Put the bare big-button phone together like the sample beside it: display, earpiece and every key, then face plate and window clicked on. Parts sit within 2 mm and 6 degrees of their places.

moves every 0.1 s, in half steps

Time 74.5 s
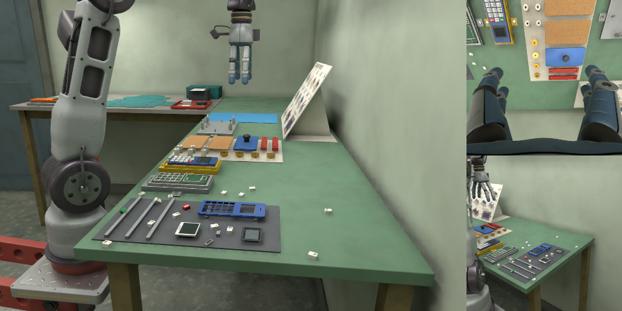C518 R505521502500600500511500599126t518426647i518574647m482574647r482426647e432470443

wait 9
R500500497
R497500481500500503500
R493498461501500504500
R489498435501500507500
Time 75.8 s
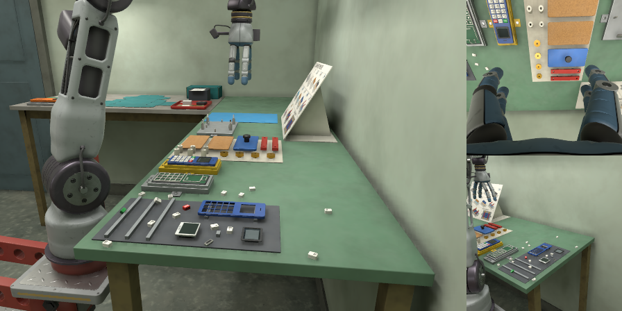C518 R504521498498600500511500599126t518426647i518574647m482574647r482426647e431469441

R486498414501500510500
R482498391501500510500
R479498378501498510500
R478498371501498510500
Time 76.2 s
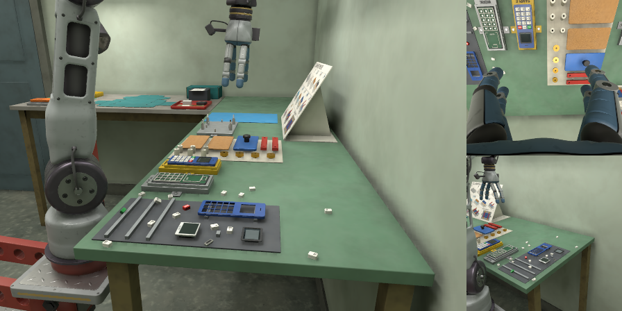C518 R501521477491600502510499599126t518426647i518574647m482574647r482426647e423467432

R480500369499500511500
R477498369499500511500
R478498371499500511500
R480496369499500511500
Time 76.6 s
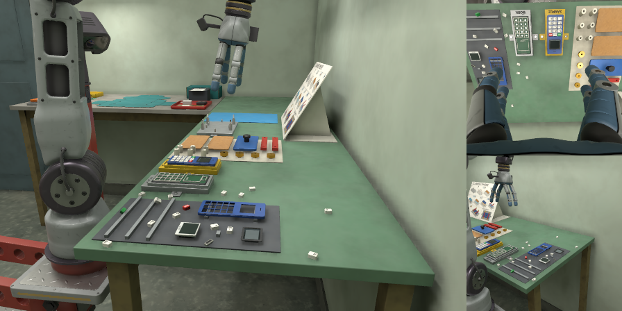C518 R496520450484599503510499599126t518426647i518574647m482574647r482426647e414466427

R480498369499500511500
R480498369498498510500
R480498369498498510500
R480500369499500511500
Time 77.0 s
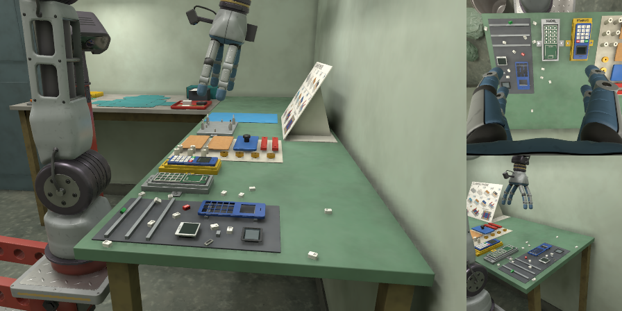C518 R491520423477597503509499600126t518426647i518574647m482574647r482426647e412466425

R480504372499500511500
R483516388498498513500
R487530411496498511500
R494540444498500510500
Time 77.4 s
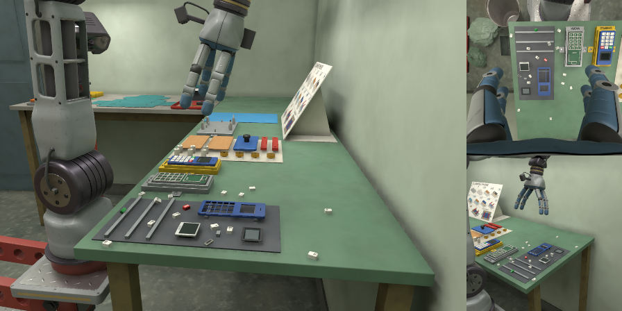C518 R487523400469595504509499600126t518426647i518574647m482574647r482426647e416466424

R498540473498500507500
R502526490
R500510497
hold
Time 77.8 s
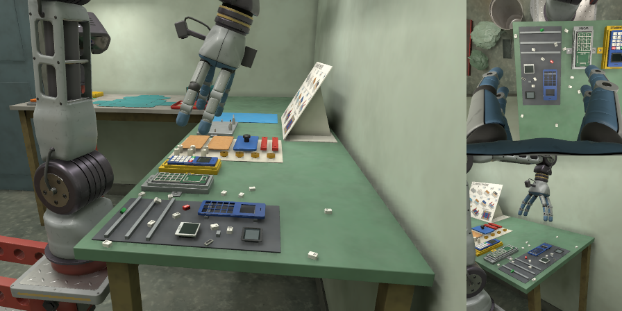C518 R487528396466594503509500600126t518426647i518574647m482574647r482426647e418466423

hold
hold
Re502494499
R500502500e503484500
Re503476500
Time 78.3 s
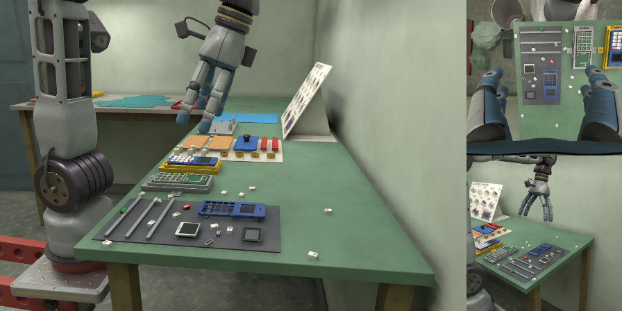C518 R487528396466594503509500600126t518426647i518574647m482574647r482426647e418465423

R500502500e503470500
Re504466499
Re504462499
Re506460498
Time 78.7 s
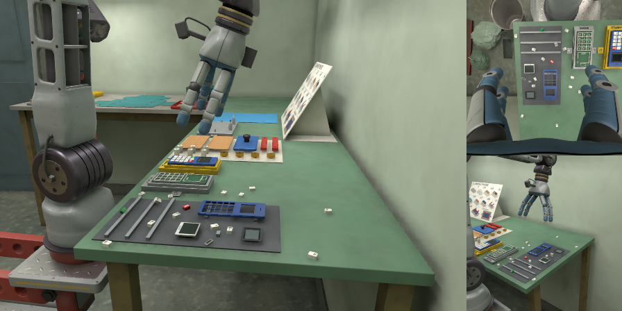C518 R487529396466594503509500600126t518426647i518574647m482574647r482426647e419458423

Re506458498
Re507458496
Re507460496
R500500500e507464496
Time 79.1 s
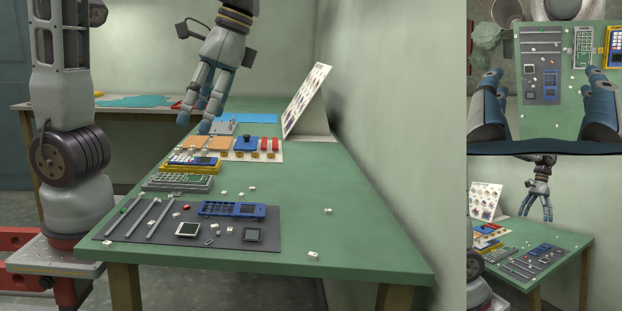C518 R487529396466594503509500600126t518426647i518574647m482574647r482426647e420449422

Re506470498
Re506478498
R500498500
Re502492499
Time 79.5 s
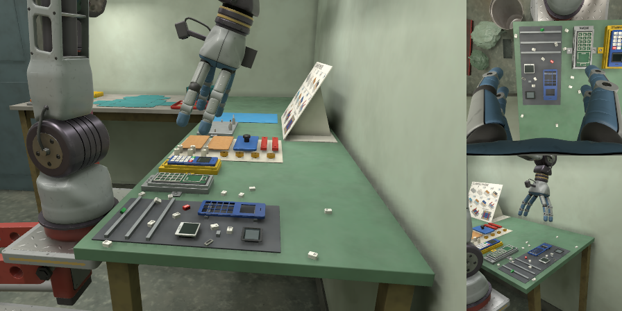C518 R487529396466594503509500600126t518426647i518574647m482574647r482426647e421445422

hold
hold
hold
hold
R503500500
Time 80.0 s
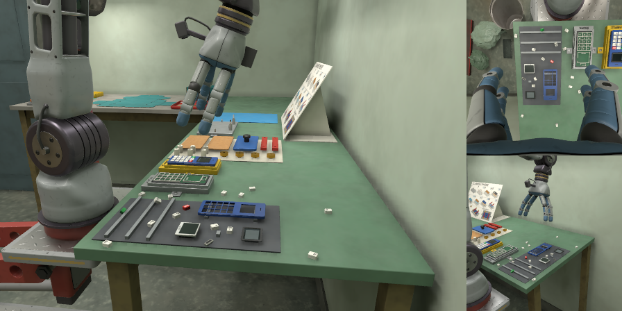C518 R487528396466594503509500600126t518426647i518574647m482574647r482426647e421444422

hold
R504500499 B498500500
R506498500 B497500500
R507498499 B495500500
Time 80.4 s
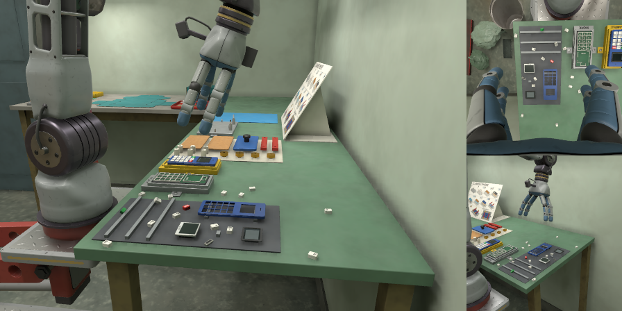C518 R487528396466594503509500600126t518426647i518574647m482574647r482426647e421444422

R511500498 B494500500
R514500498 B493500500
R517500498 B492500500
R519500497 B491500500
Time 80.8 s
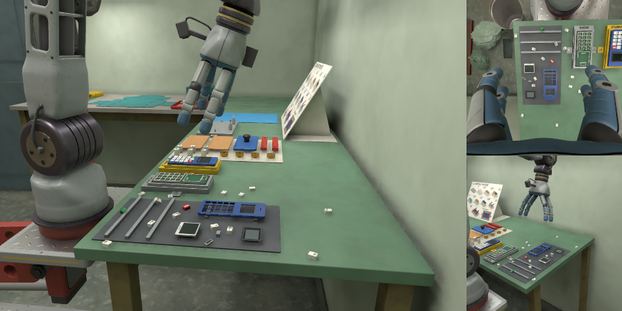C518 R487528396466594503509500600126t518426647i518574647m482574647r482426647e421444421

R520500499 B490500500
R523500499 B489500500
R524500498 B487500500
R526500496 B486500500
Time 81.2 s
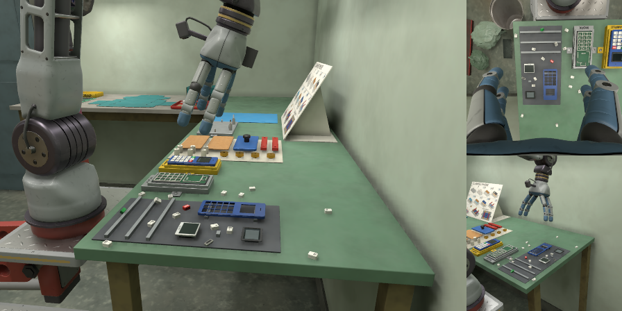C518 R487528396466594503509500600126t518426647i518574647m482574647r482426647e421445421

R529498496 B486500500
R530500498 B486500500
R531500497 B485500500
R531500497 B484500500
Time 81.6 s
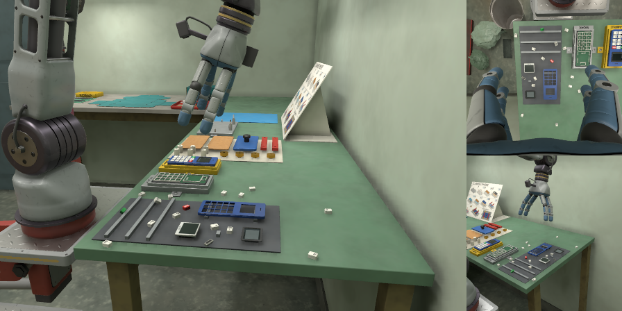C518 R487528396466594503509500600126t518426647i518574647m482574647r482426647e420446420

R533500495 B483500500
R533500495 B483500500
R534500497 B483500501
R534500497 B482500501
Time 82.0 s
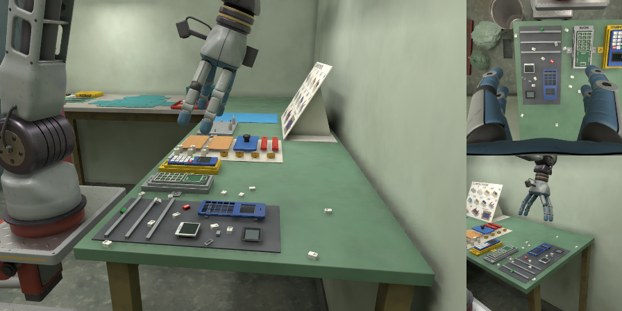C518 R487528396466594503509500600126t518426647i518574647m482574647r482426647e420448419

R534500497 B482500500
R534500497 B482500500
R536502496 B483500500
R536500496 B482500500
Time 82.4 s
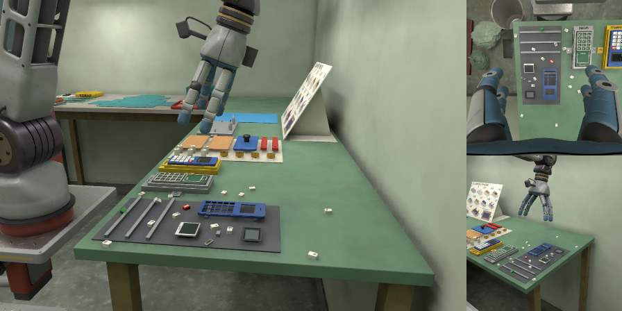C518 R487528397466594503509500600126t518426647i518574647m482574647r482426647e419451419

R536500496 B482500500
R533500498 B483500500
R531500497 B484500500
R531500497 B484500500
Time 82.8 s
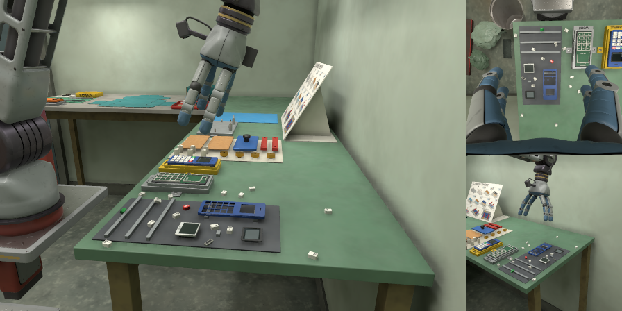C518 R487528397466594503509500600126t518426647i518574647m482574647r482426647e418453418

R531500497 B484500500
R530500495 B485500500
R527500495 B486500500
R526500496 B487500500
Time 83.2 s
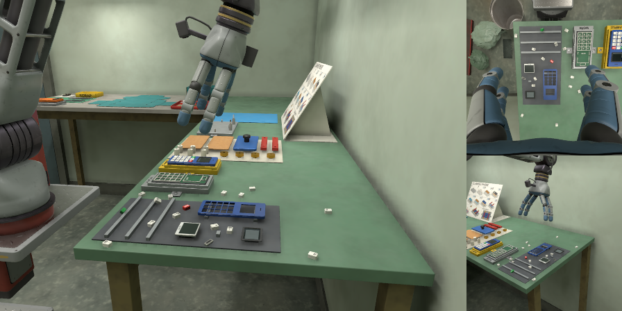C518 R487528397466594503509500600126t518426647i518574647m482574647r482426647e418456417

R524500498 B487500500
R523500499 B488500500
R520500499 B489500500
R520500499 B491500500
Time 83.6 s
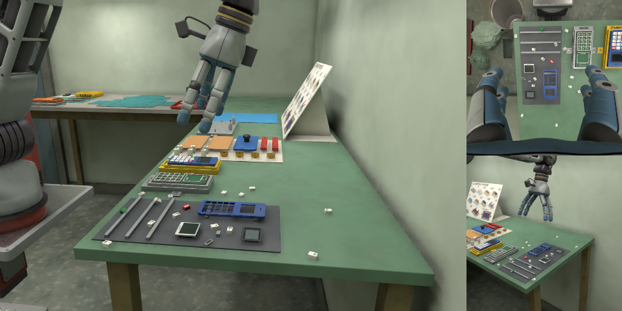C518 R487528397466594503509500600126t518426647i518574647m482574647r482426647e417459417

R517502498 B492500500
R514502498 B493500500
R511500498 B494500500
R510500499 B495500500
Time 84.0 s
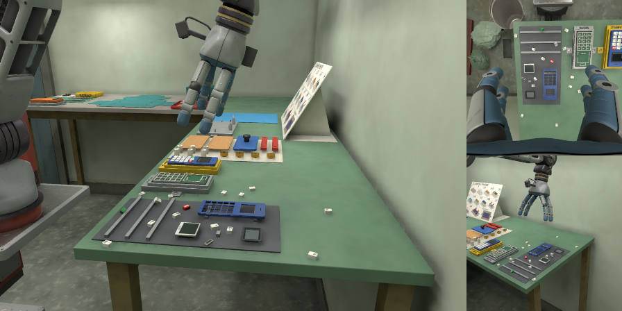C518 R487528397466594503509500600126t518426647i518574647m482574647r482426647e417461417

R507500499 B496500500
hold
hold
hold
R497488497t500503500i500497500m500497500r500503500
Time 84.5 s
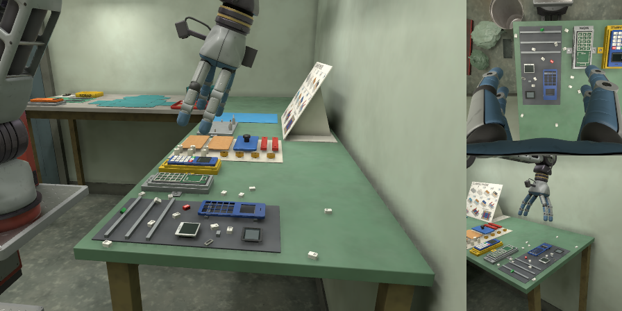C518 R487528397466594503509500600126t518426647i518574647m482574647r482426647e417461417

R493480492t500507500i500494500m500494500r500506500
R485480479t500509500i500491500m500491500r500509500
R475490468t500510500i500490500m500490500r500510500
R470496462t500509500i500490500m500490500r500510500
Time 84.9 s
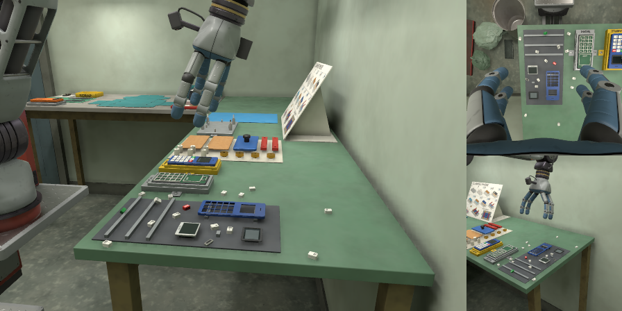C518 R485525394466594503509500600115t518435647i518565647m482565647r482435647e414460416

R471504464500500503500t500507500i500490500m500490500r500510500
R476514466t500505500i500489500m500489500r500511500
R481528472t500505500i500489500m500489500r500511500
R485538479t500506500i500489499m500489499r500511499
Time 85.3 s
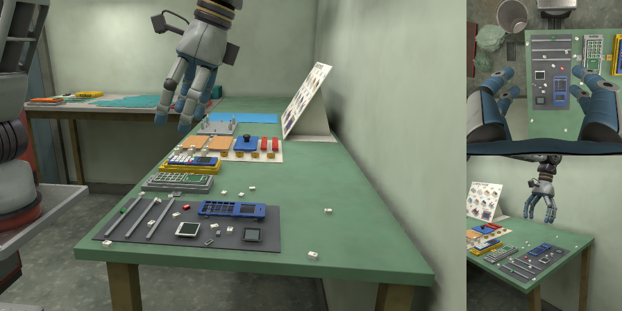C518 R479527386465594503509500600093t518444647i518552647m482552647r482448647e411459413

R488544484500502500500t500507499i500489494m500489494r500511494
R491544489t500508500i500489490m500489490r500511490
R492546491t500509498i500490487m500490487r500510487
R495548494500500503500t500509494i500491489m500491489r500509489
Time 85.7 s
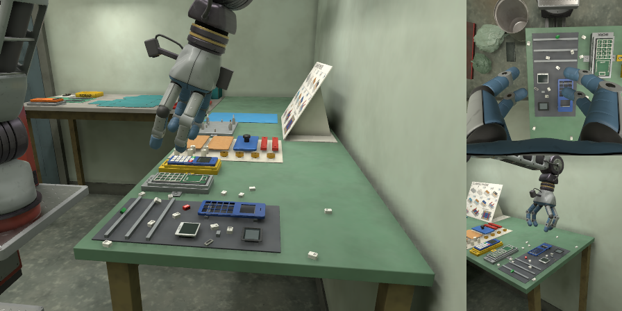C518 R477537383465594503510500599065t518455646i518536637m482536637r482464637e411459412

R496548493t500509490i500496493m500496493r500504493
R498546494t500509488i500497497m500497497r500503497
R496546495t500509490
R499548498t500511498i500489497m500489497r500511497
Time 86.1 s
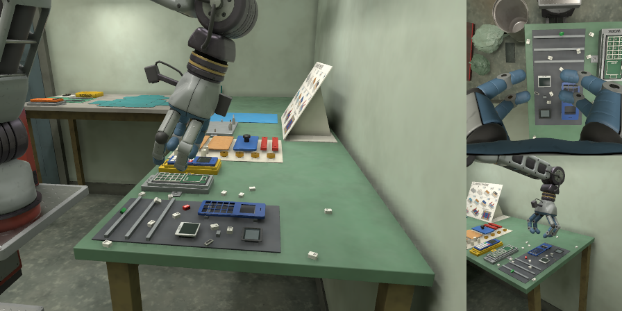C518 R476547382464593503510500599047t518467633i518530630m482530630r482470630e413461411

R499548498t500496503i500499500m500499500r500501500
R500546497t500497500i500502501m500502501r500498501
R499546498t500500496i500503501m500503501r500497501
R499548498501500502500t500503496i500503501m500503501r500498501
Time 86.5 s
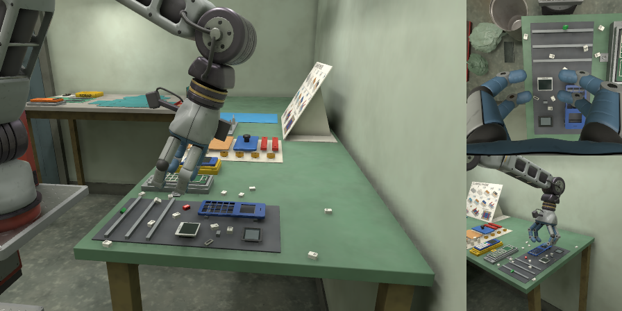C518 R476557381464593503510500599045t518468633i518529630m482529630r482471630e416463410

R499548498i500501500m500501500r500499500
R500548500
R500544500500502500500r500499500
R500540500
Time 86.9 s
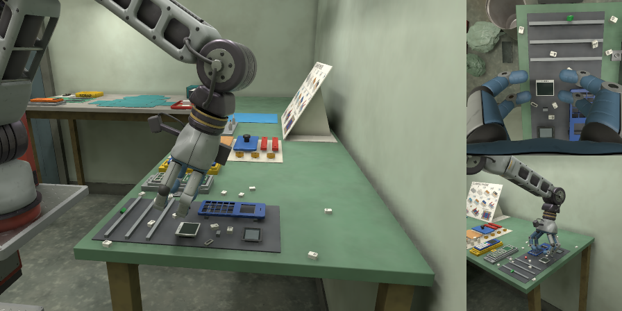C518 R475566381463593504510500599044t518470631i518529631m482529631r482471631e420465408

R500530500
R500516500
hold
hold
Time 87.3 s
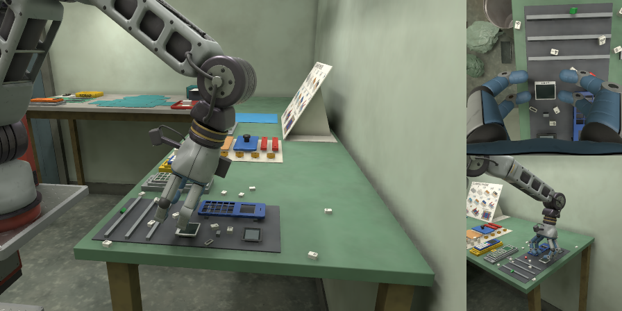C518 R475571381463593504511500599044t518470631i518529631m482529631r482470631e421467408

hold
R501510502
R501520502500500503500
R500524500
R500518500
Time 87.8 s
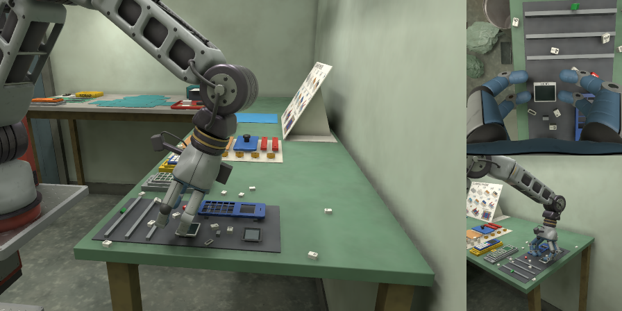C518 R475574381462592504511500599044t518470631i518529631m482529631r482470631e423468407

R500514500
R500510500
R500506500
hold
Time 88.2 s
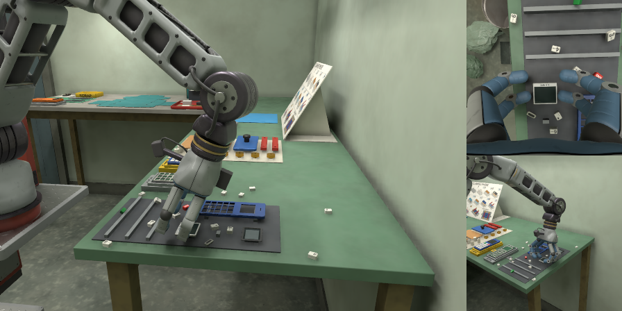C518 R475576381462592504511500599044t518470631i518529631m482529631r482470631e424469407

hold
hold
Rt500505500i500497500m500497500r500503500
Rt500506500i500495500m500495500r500505500
Ri500495500m500495500r500505500
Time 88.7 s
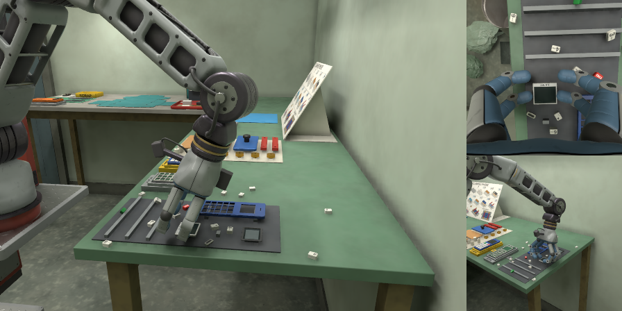C518 R475576382462592504511500599036t518475631i518526631m482526631r482474631e424469407

Rt500503500i500495500m500495500r500505500
Ri500496500m500496500r500505500
Rt500502500i500497500m500500499r500500499
Rt500502500m500500499r500500499
Rt500499499i500498499m500496498r500504498
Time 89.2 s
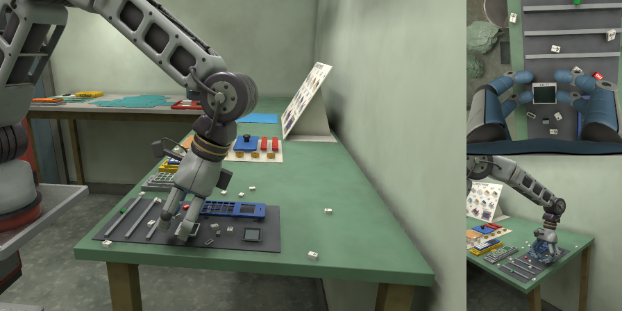C518 R475576381462592504511500599028t518478631i518522630m482526631r482474631e424469407

Rt500501498i500494497m500492497r500508497
Rt500504498i500491496m500488496r500512496
Rt500505498m500487495r500513495
hold
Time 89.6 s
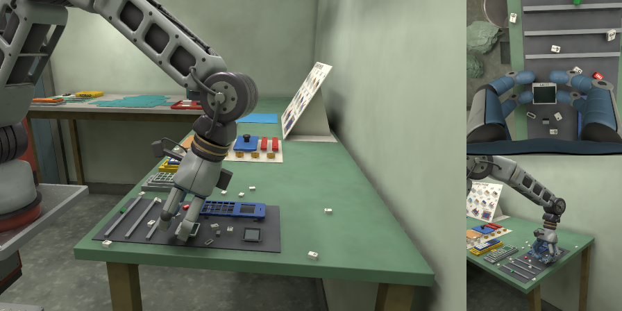C518 R475576381462592504511500599017t518481629i518514627m482525631r482475631e424469407

Rt500501499
hold
R500496500
R500488500t500497503i500508504m500495500r500505500
R500474506
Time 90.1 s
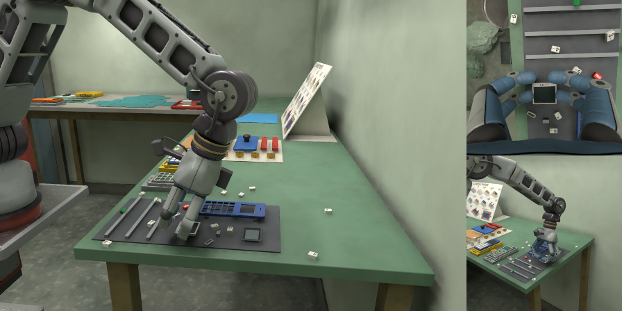C518 R475575381462592504511500599017t518481628i518514627m482525631r482475631e423469407

R499460514m500494499r500506499
R497458537i500503501m500493498r500507498
R495468568m500492498r500508498
R493482593m500491497r500509497
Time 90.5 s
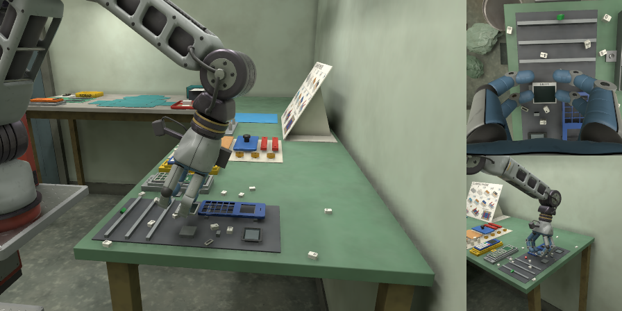C518 R475568389462592504511500599026t518479631i518520630m482525632r482475632e420464412

R494492603
R495500607m500490496r500510496
R495502610m500489496
R493500609502500499500m500489495r500511495
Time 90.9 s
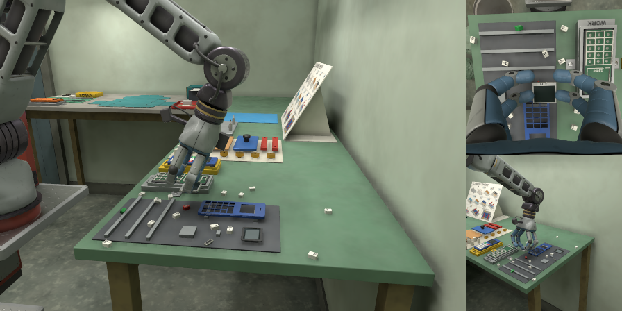C518 R474567411462592504511501599026t518479631i518520630m482525632r482475633e417461422

R494500606m500488495r500512495
R494504595m500487494r500513494
R496508578r500514493
R496512551m500486493
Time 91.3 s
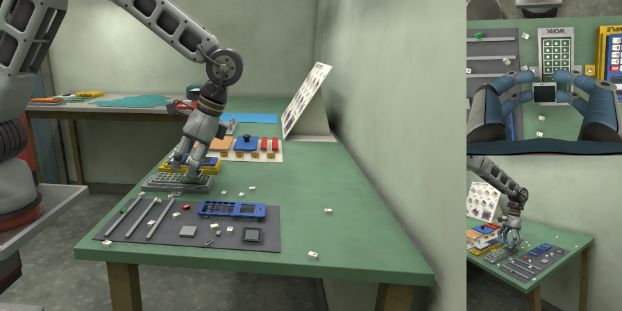C518 R472568429462592504511500599026t518479631i518521630m482525632r482475632e416460430

R498518525m500485493r500515493
R499516508m500485492r500515492
R500508503m500484492r500516492
Rm500483491r500517491
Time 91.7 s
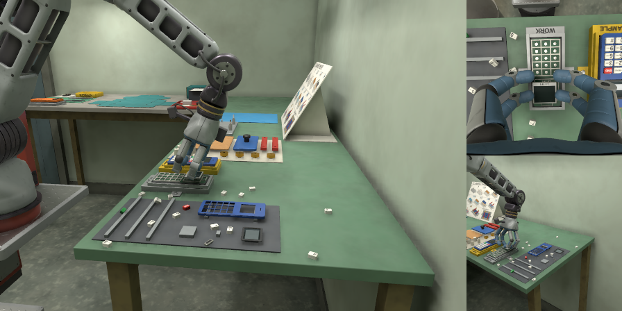C518 R472571435462592504511500599026t518479631i518521630m482525632r482475632e417460431

hold
Rm500482490r500518490
R498502501m500481490r500519490
R497504505r500519489
R497506505m500480489r500520489
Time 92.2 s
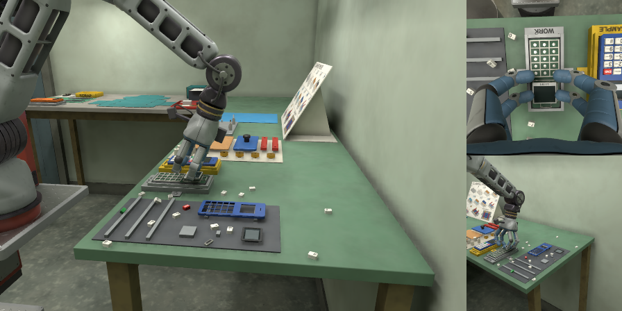C518 R471571435462592504511500599026t518479631i518521630m482525632r482475632e417460431

R498506504r500520488
R498508501m500479488r500521488
R500506500
R500504500m500478487r500522487
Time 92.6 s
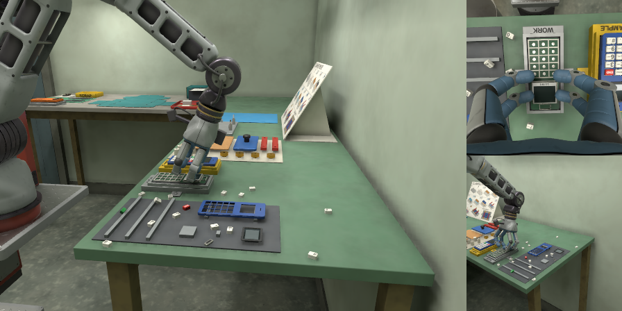C518 R471572435462592504511500599026t518479631i518521630m482525632r482475632e417461432

Rm500477486r500523487
Rr500523486
Rm500476485r500524486
hold
Rt500495500i500505500m500480486r500520486
Rt500492500i500509500m500483487r500517487
Rt500490500i500510500m500486488r500513488
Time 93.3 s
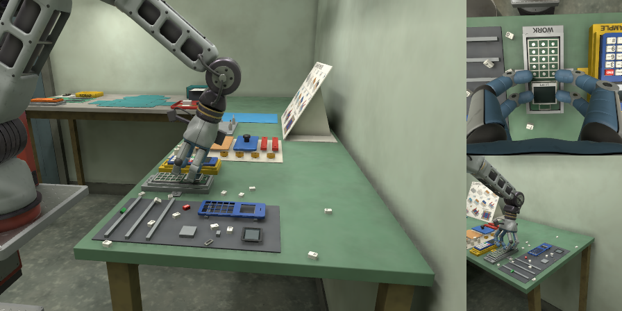C518 R471573436462592504511500599031t518476631i518523630m482525631r482475631e417461432

Rt500494500m500487489r500513490
Rm500488491r500512492
Rm500489493r500511493
Rm500490495r500510494
